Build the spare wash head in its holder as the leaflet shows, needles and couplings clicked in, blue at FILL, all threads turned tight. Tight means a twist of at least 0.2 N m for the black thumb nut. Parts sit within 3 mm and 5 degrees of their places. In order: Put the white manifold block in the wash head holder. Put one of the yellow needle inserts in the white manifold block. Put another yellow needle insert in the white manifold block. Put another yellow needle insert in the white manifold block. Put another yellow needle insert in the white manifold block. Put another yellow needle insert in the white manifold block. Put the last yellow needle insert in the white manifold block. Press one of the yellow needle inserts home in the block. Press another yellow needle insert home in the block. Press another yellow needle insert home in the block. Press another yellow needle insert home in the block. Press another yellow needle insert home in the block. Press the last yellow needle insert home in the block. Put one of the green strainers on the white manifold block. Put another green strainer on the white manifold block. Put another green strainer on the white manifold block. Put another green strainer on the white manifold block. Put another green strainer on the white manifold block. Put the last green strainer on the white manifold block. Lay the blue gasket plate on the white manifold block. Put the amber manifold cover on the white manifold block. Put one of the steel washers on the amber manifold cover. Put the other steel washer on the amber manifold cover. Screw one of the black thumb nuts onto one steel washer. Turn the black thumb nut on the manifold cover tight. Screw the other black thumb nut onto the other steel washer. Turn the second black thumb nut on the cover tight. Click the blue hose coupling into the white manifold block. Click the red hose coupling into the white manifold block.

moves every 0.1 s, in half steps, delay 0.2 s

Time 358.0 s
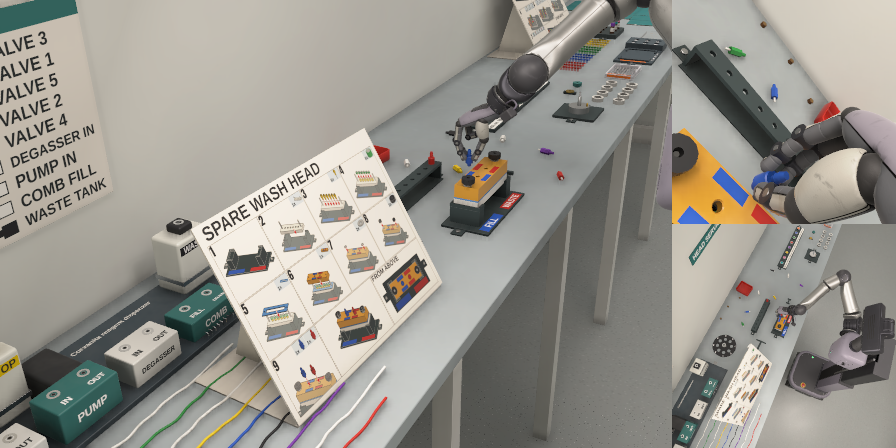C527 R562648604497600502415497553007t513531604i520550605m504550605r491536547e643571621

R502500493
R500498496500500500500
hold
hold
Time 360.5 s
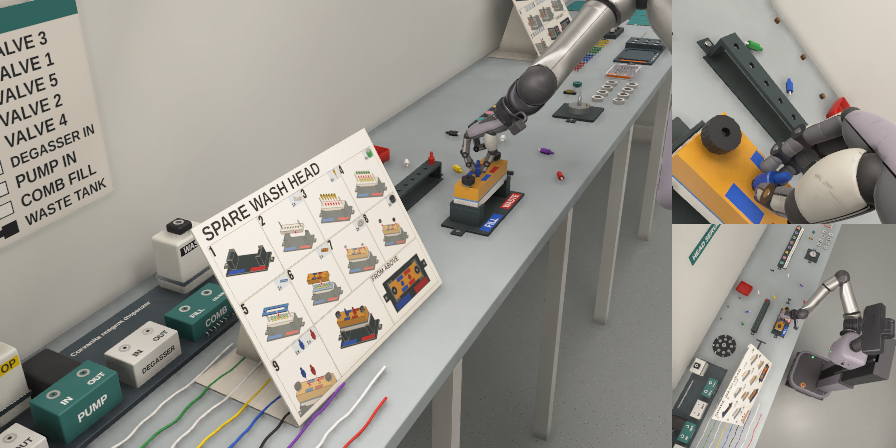C527 R563652601498600503415497552006t513531604i520549604m505551605r491536547e641572621

R501522497
R502522499
R502524499i498490496
R500526500
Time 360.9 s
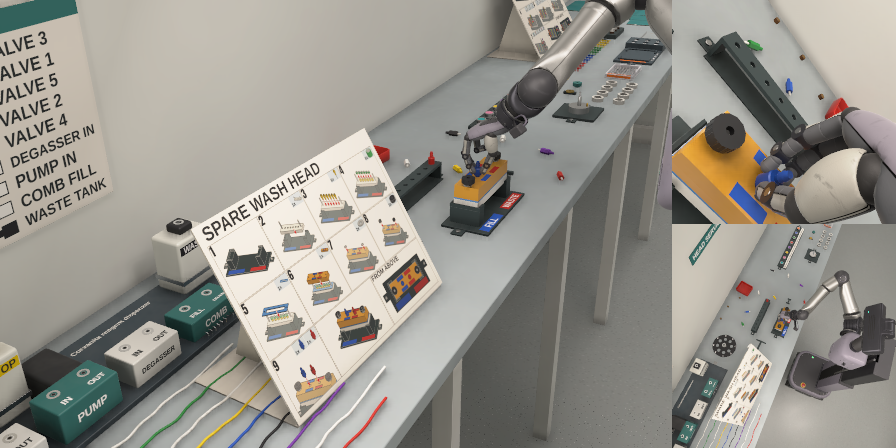C527 R563653601498600504415496552005t513532603i520549604m503550605r491536547e640572621

R500526500t503521490i498491496m501489495
R500520500
hold
hold
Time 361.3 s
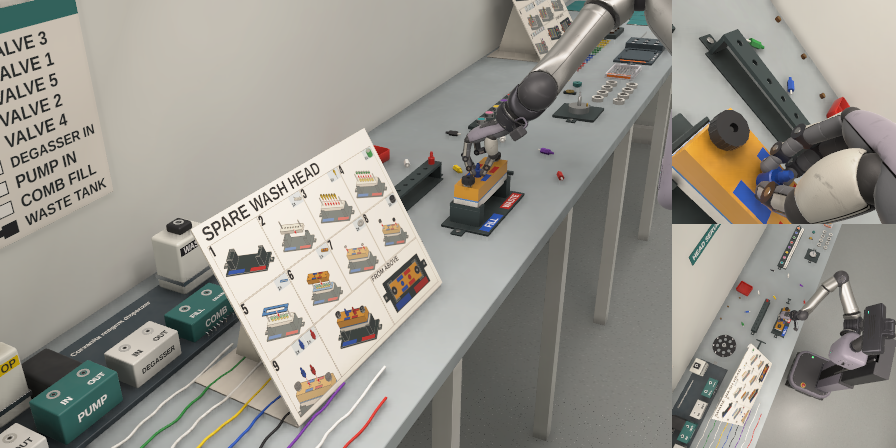C527 R564654601498600504415496552005t513532603i520549604m503550605r491536547e640572621

R500514500
R500508500
R500504500
R500498500t502515494i498493498m501491496
Rt500505498i499498499m501497499
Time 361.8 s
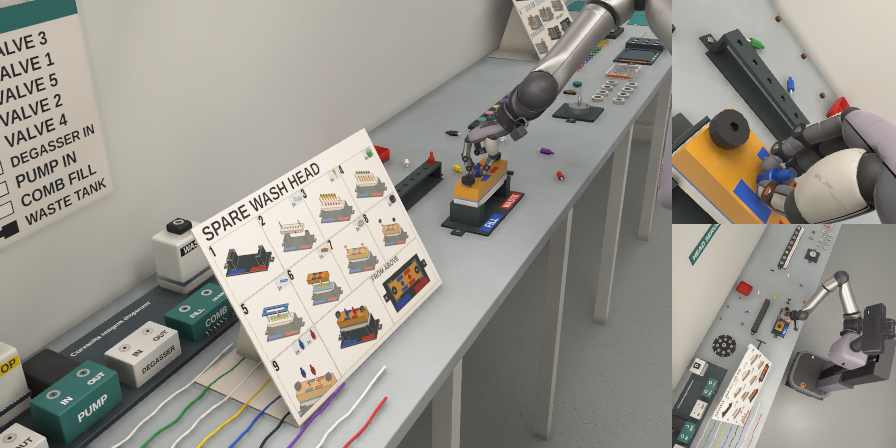C527 R564654601498600504415497552005t513533603i521549604m503550605r491536547e640572621

Rt500499500i500501500m500501500
R499500498t500498500i500502500m499502500
Rt500497500i500503500m499503500
Rt500496500i500504500m499504500
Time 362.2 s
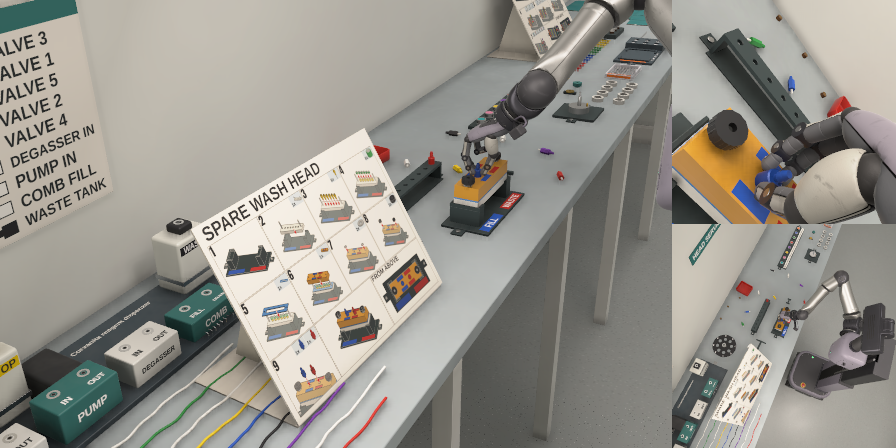C527 R564654601499600503415498552009t513530603i521551604m503552605r491536547e640572621

Rt500491500i500507500m501507500r500499504
Rt500492501m502505500
Ri499503501r500500505
Rr501499505
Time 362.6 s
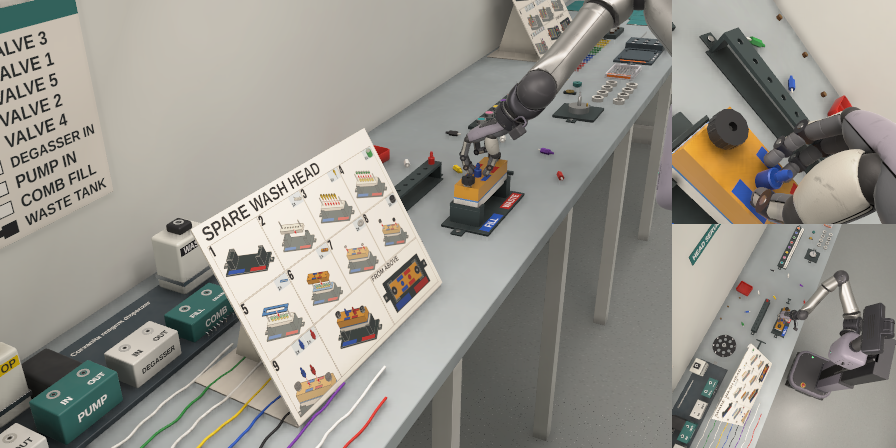C527 R564654601499600503415498552023t513523604i521558604m504558605r491535549e640572621

hold
Rt500499500r500499503
hold
Rr500500501
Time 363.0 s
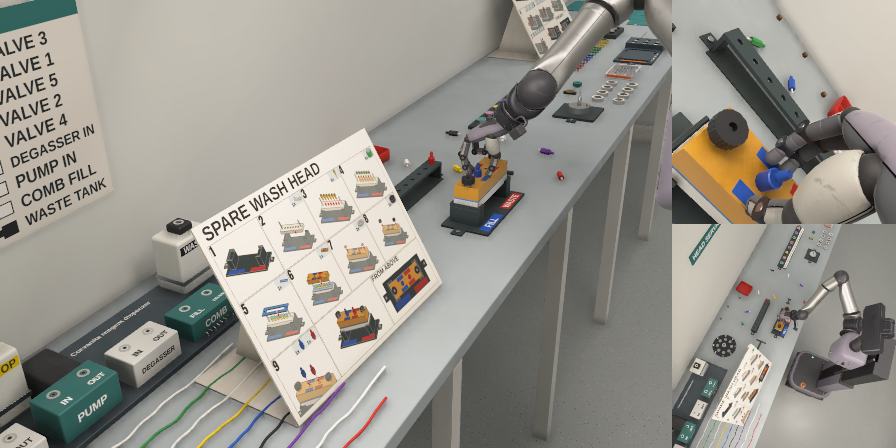C527 R564654601499600503415498552026t513520604i520558605m505559605r492534554e640572621

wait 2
R499484498
R498468501
R494450511
R488444529
R476452559498500501500e528498506
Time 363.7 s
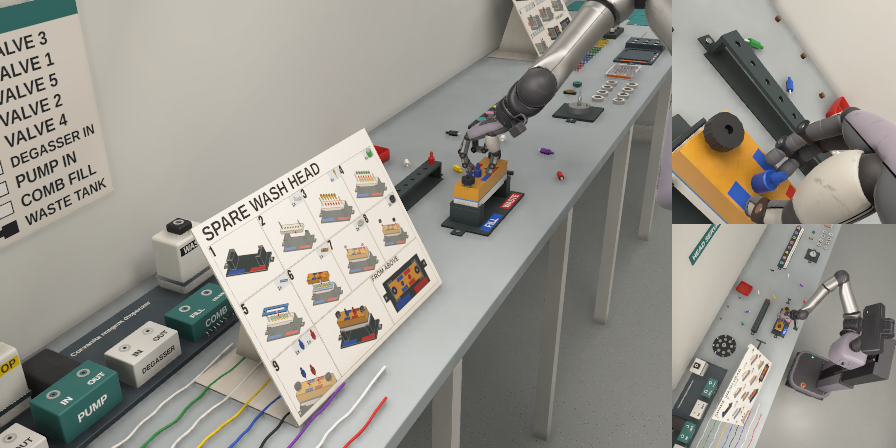C527 R563652601499600503415498552026t513520604i520558605m505559605r492534555e641571621

R462466590e520512512
R454484613497500499500e506522515
R451498622e492528514
R450508625
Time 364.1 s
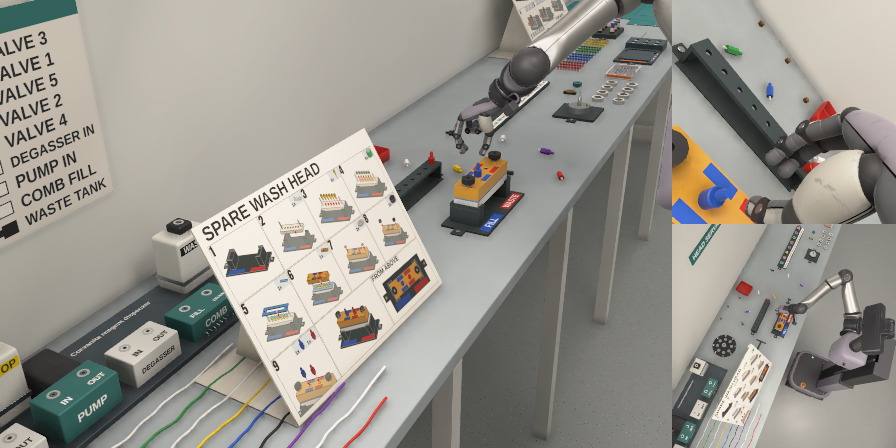C527 R559644612499600502415498552026t513520604i520558605m505559605r492534555e645571622

R451518622498500501500
R453528617
R456538607
R467544581500500500500
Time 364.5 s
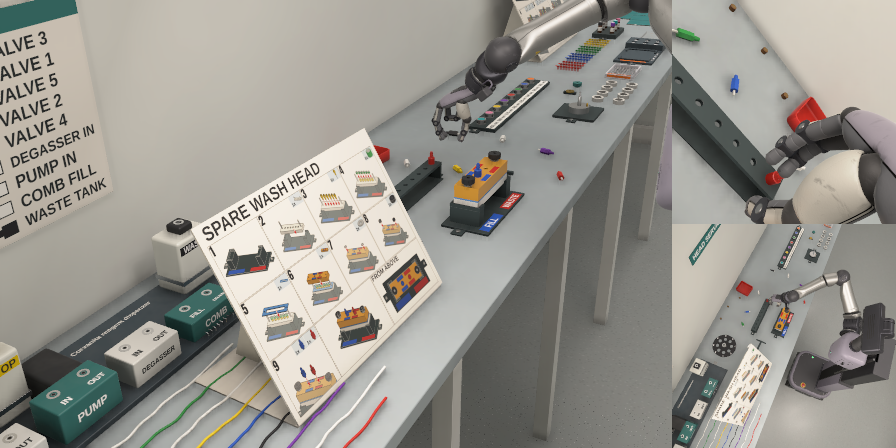C527 R551645632500600501415500552026t513520604i520558605m505559605r492534555e641576624

R478544554
R489532528
hold
R499504503
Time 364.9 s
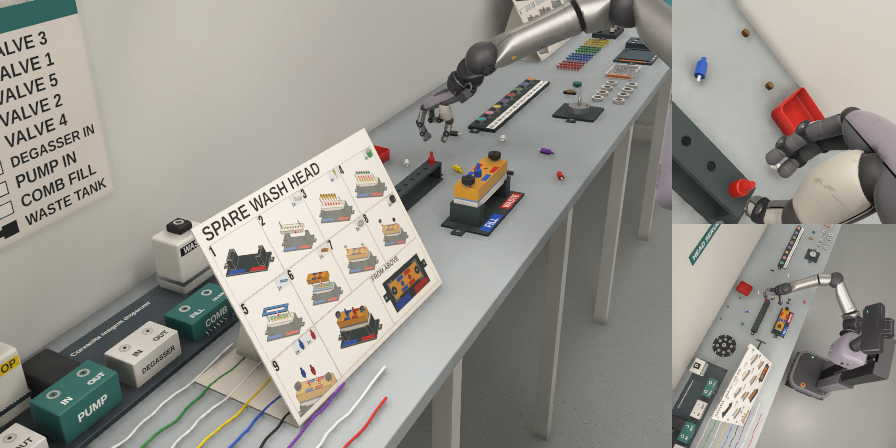C527 R546653645500600500415500552026t513520604i520558605m505559605r492534555e636582625

hold
hold
R499518496
R496538495
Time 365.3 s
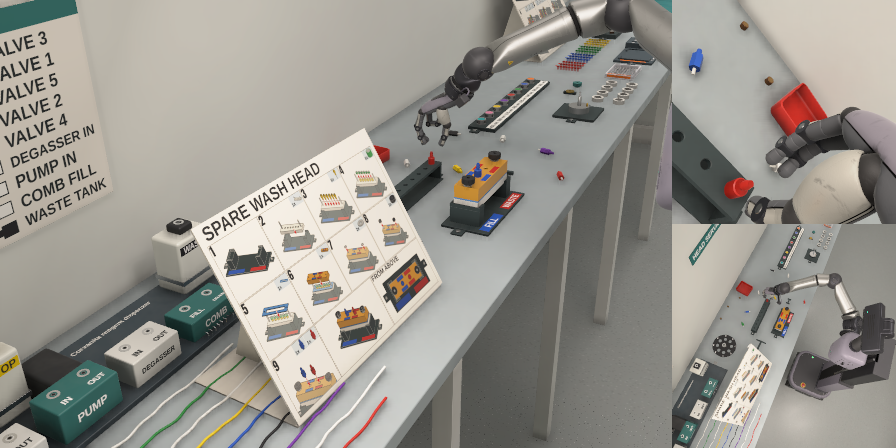C527 R546654646500600500415500552026t513520604i520558605m505559605r492534555e636583625

R496552495
R497552497
R499536498
hold
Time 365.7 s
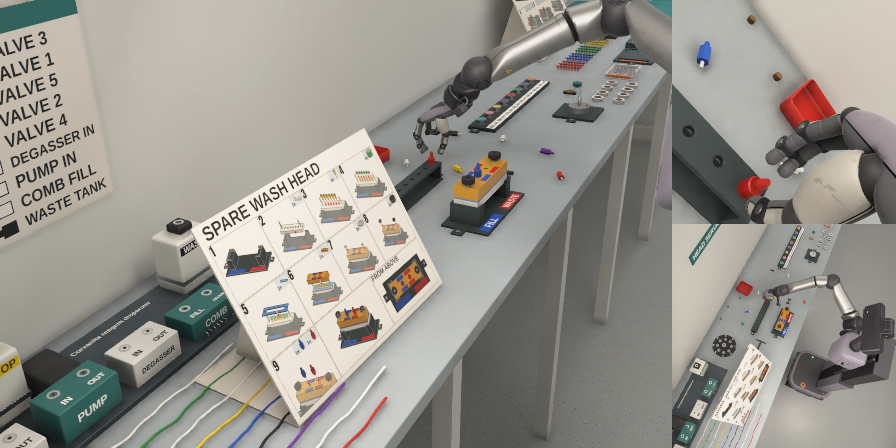C527 R545661646500600500415500552026t513520604i520558605m505559605r492534555e633586625

hold
Rt500503500i500495500m501496500
Rt500504500m501495500
Ri500494500
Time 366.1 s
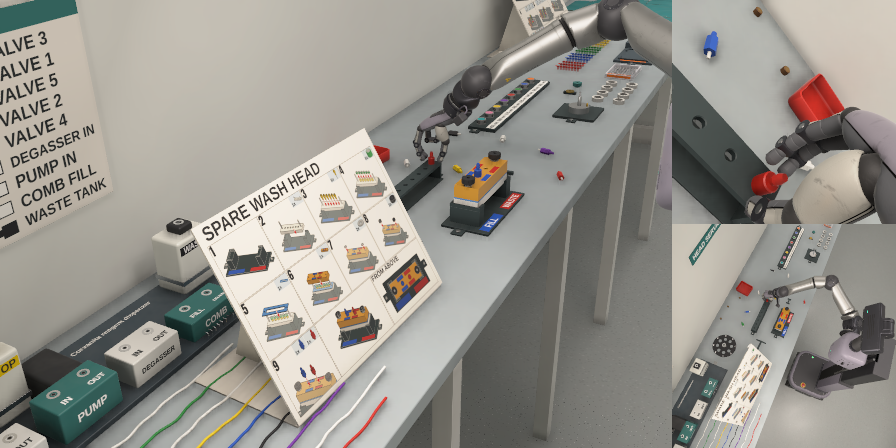C527 R545664646500600500415500552025t513520604i520558605m505558605r492534555e632587625

Rt500504500i500494500m500495500
Ri500494500m500495500
Rt500503500m500495500
Rt500503500m500496500
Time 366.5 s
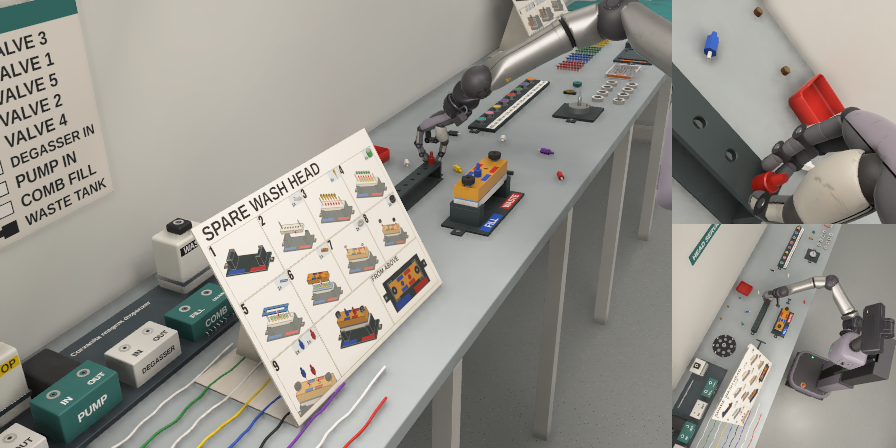C527 R545664646500600500415500552013t513525604i520550606m506552605r492534555e632587625

Rt500504500m500499500
Rt500503499i500497499m499498499
Rt500510497i499493498m499495497r500500498
Rt501516494i498490496m499491495
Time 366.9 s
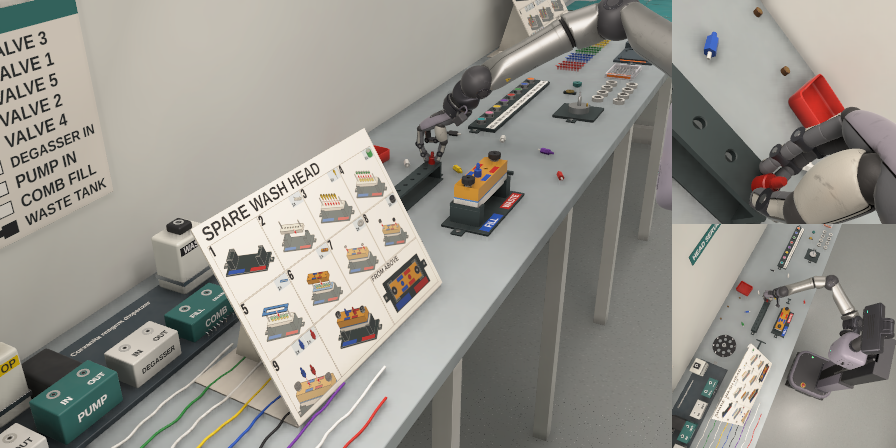C527 R545664646500600500415500552010t513527605i520549606m506550606r492534555e632587625

Rt501516494r500500497
Rt501511497i499494498m500493498
Rr500500498
Rr500500498
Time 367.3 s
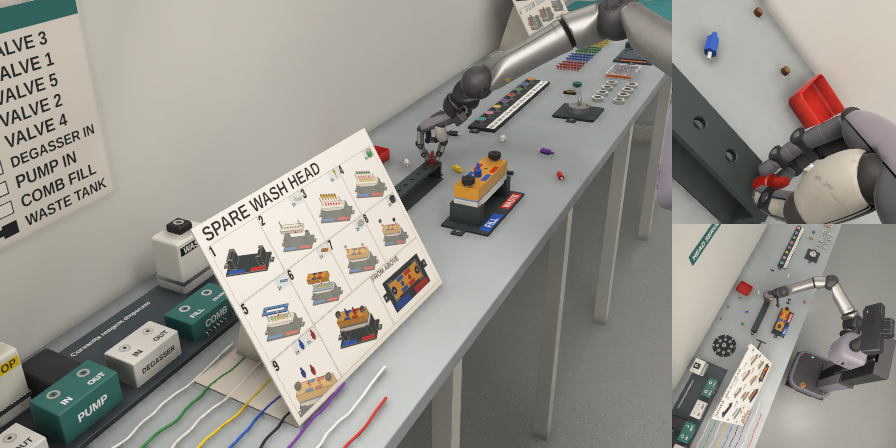C527 R545664646500600500415500552007t513528604i520546605m505549605r492534552e632587625

Ri498494498m500493497r500500498
hold
Rt501511496r500500498
hold
hold
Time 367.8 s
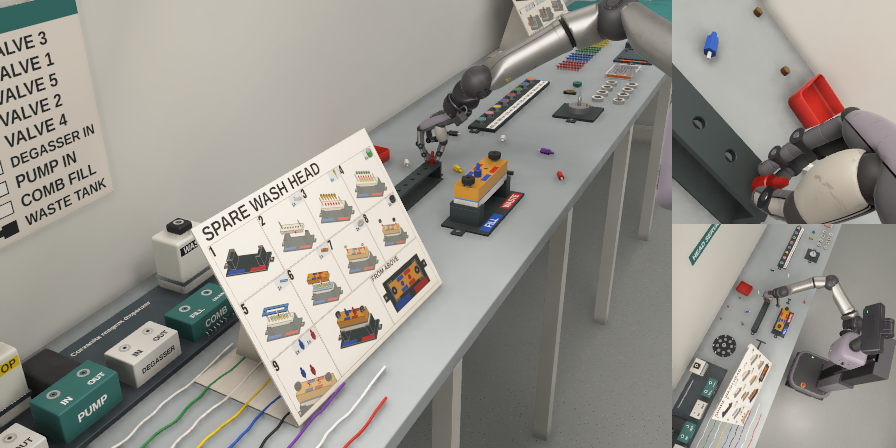C527 R545664646500600500415500552007t513528604i520546605m505549605r492534550e632587625

Rr500501498
hold
hold
R503480497
R504462494r500501499
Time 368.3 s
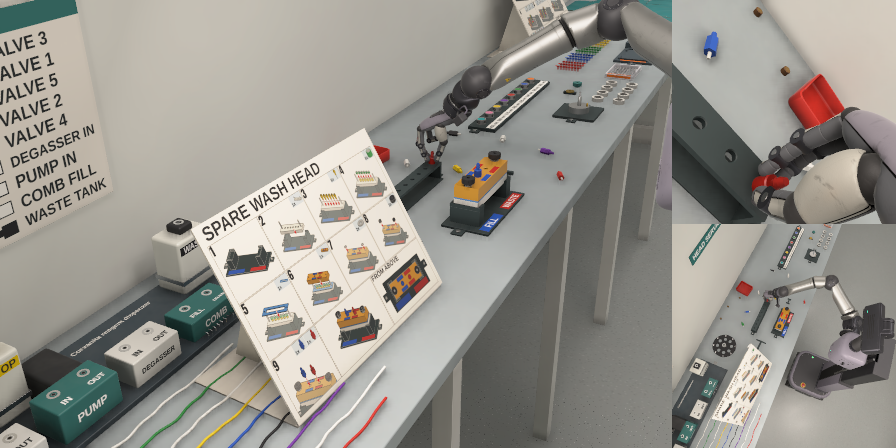C527 R545664646500600500415500552007t513528604i520546605m505549605r492535547e632587625

R515438477
R529426459
R546428430501500502500
R559440410
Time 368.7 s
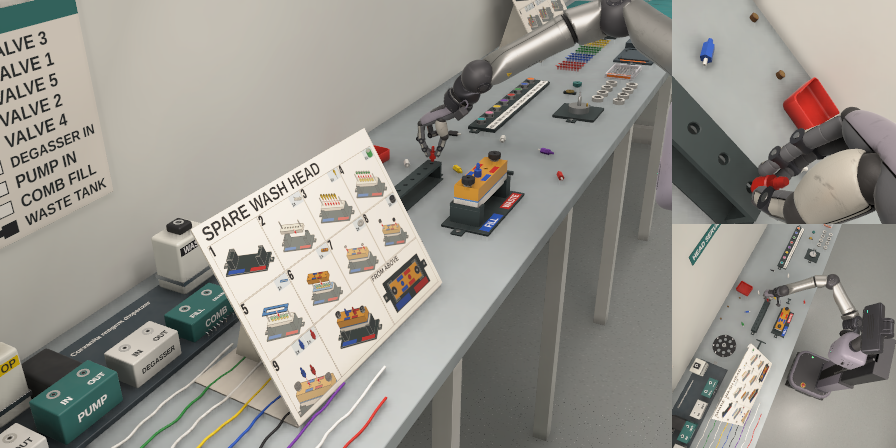C527 R546658644500600500415500552007t513528604i520546605m505549605r492536546e636582625

R570458393503500501500t501512496
R576472387503500501500t502514495i499493497m499492496e565472500
R575484385501500504500t502516495i498492497m499491496
R571494391t502516494m499491495
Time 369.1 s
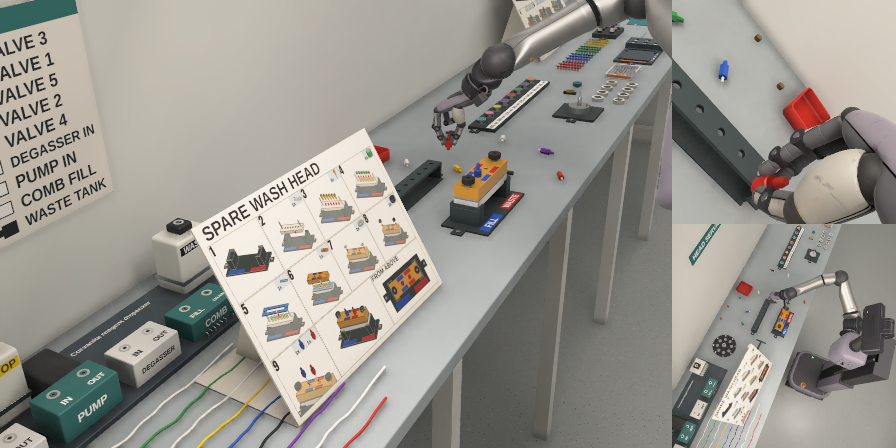C527 R556648630499600501415498552007t513528604i520546605m505549605r492536546e647575624

R559504408501500502500i498492497
R546510430
R526508457t501513495i499493497m500492496
Rt500510497i499494498m501494497
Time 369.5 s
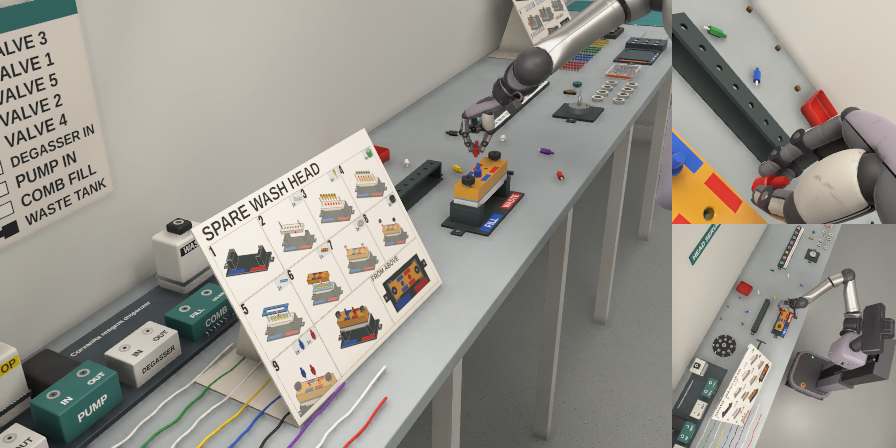C527 R566647615497600502415497552006t513528604i520546605m504548605r492536546e652574624

hold
hold
hold
hold
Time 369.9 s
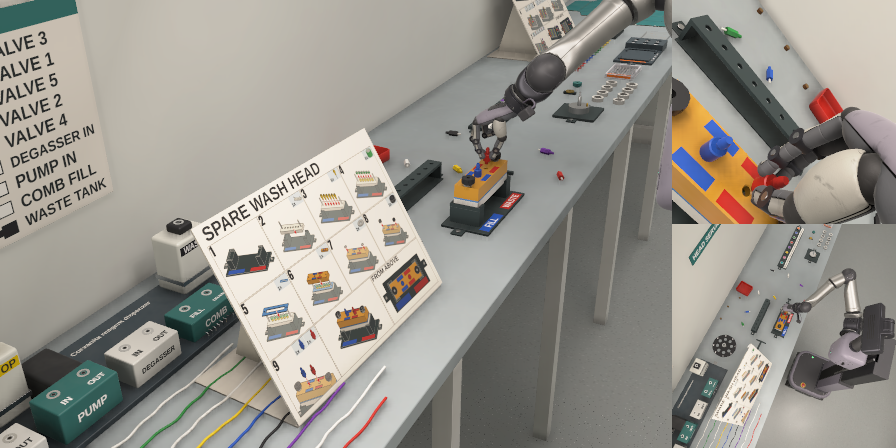C527 R569649610497600502415497552007t513527604i520545605m506549605r492536546e653573624

hold
R499500498
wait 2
R497502499499500498500
R496506501497500497500
R496506501495500493500
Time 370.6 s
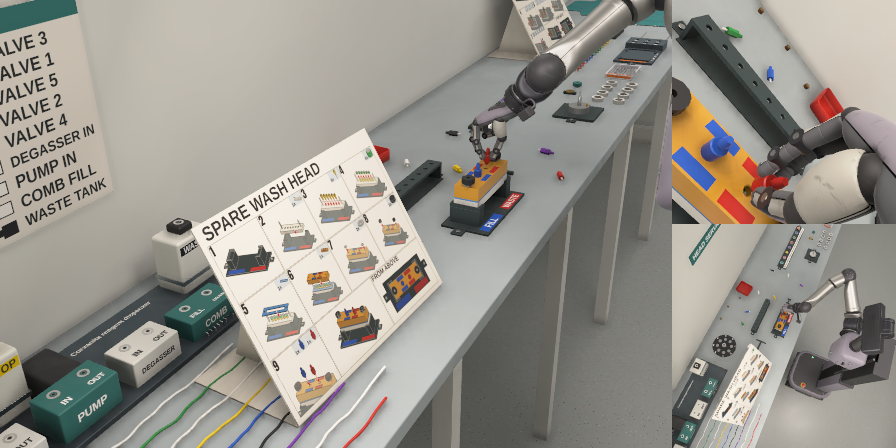C527 R569649610497600502415497552007t513527604i520545605m506549605r492536546e653573624

R496508501495500493500
R498508501496500495500
R497508499
R499508498t502512496i498495498
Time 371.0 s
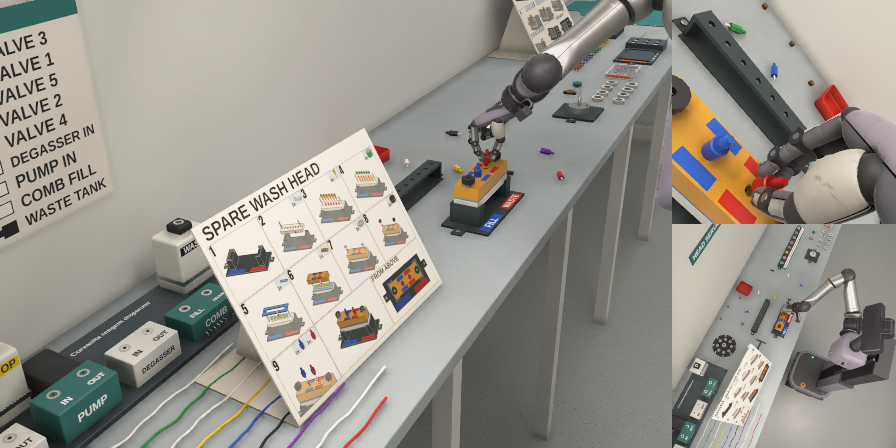C527 R568650611500600499415501552007t513527604i520545605m506549605r492536546e652573624

R499508498
R499508498
R500508500
R500510500t501513495i499494497m499493497
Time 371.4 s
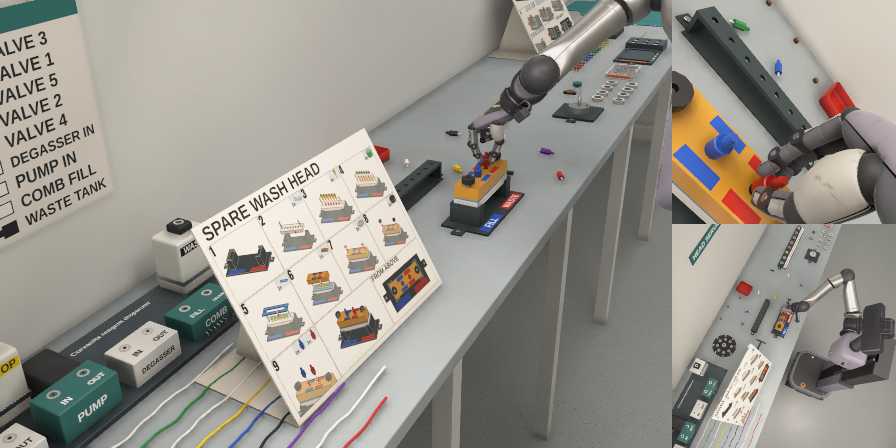C527 R568651611501600499415502552007t513528604i520545605m506549605r492536546e651574624

R500510500t501515495i498493497m499492497
R500510500t502517494i498492497m499492496
hold
hold
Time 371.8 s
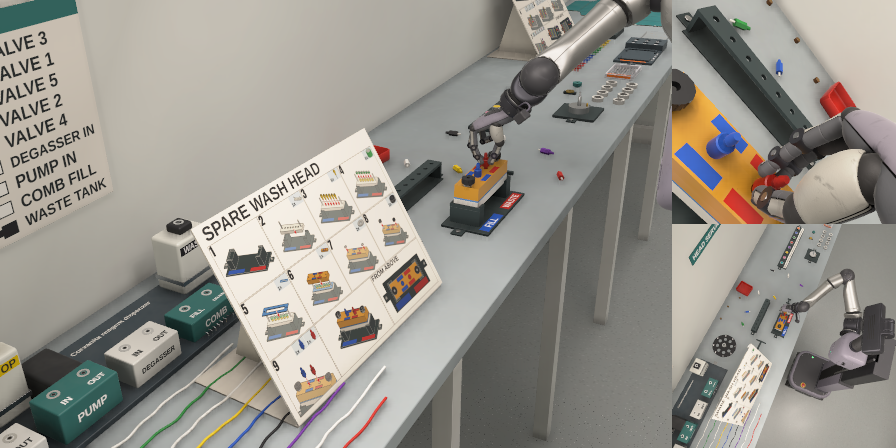C527 R568652611501600499415501552006t513528604i520545605m505548605r492536546e651574624

R502508499501500502500t502519493i498491496m499490496
R504510499500500506500t502522491i498490495m499489495
R504512500
R503516501
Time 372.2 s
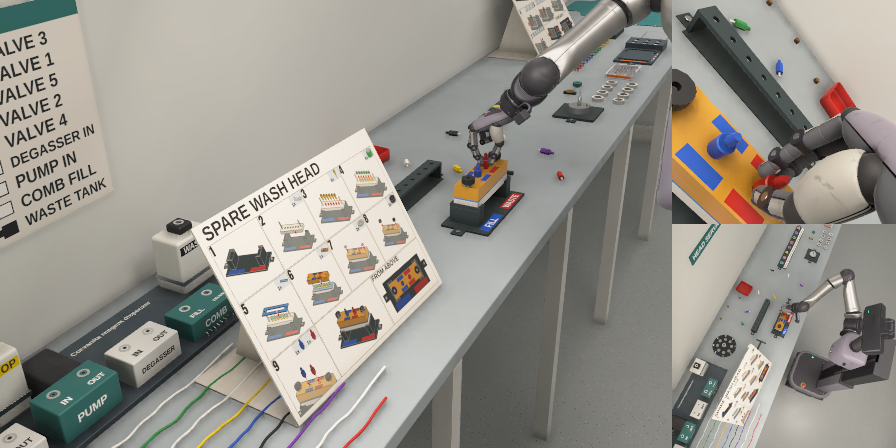C527 R568652611500600499415500552006t513528604i520545605m504548605r492536546e651575625

R500518500m501488494
R500522500
R500522500
R500524500m498488495
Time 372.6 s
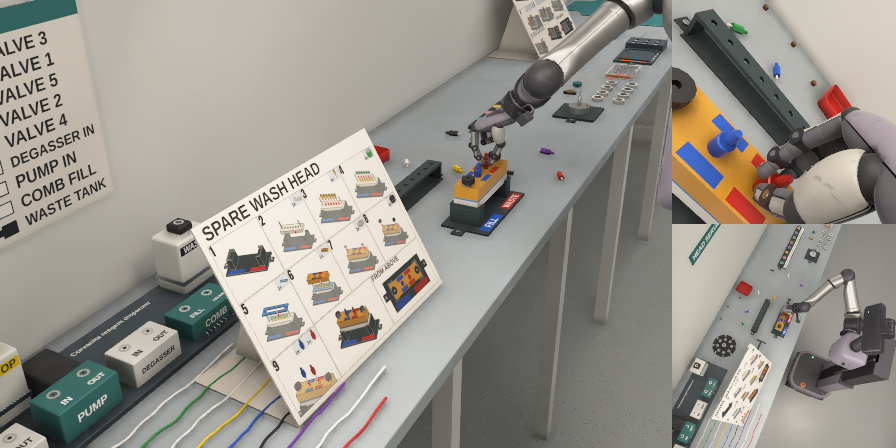C527 R568653611497600499415498552004t513530603i521543604m505549605r492536546e652575625

R500526500
R500526500
R501520502
hold
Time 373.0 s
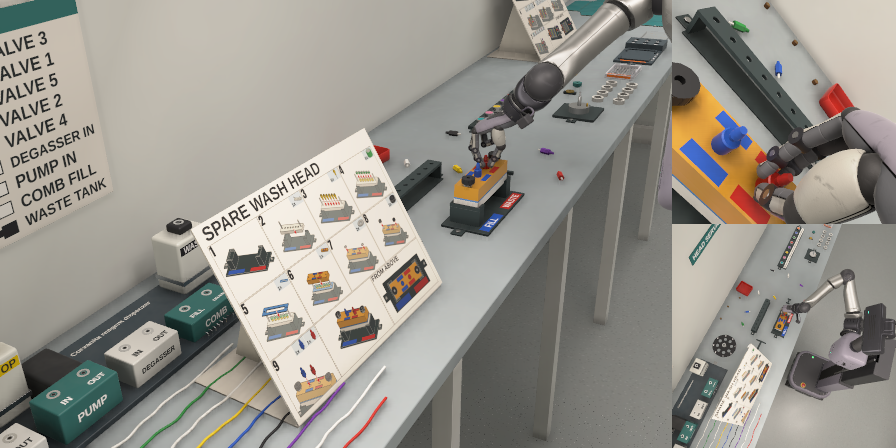C527 R568654610497600499415498552004t513530603i521543604m504549605r492536546e651576625

hold
R499514503
R499508503
R499504503
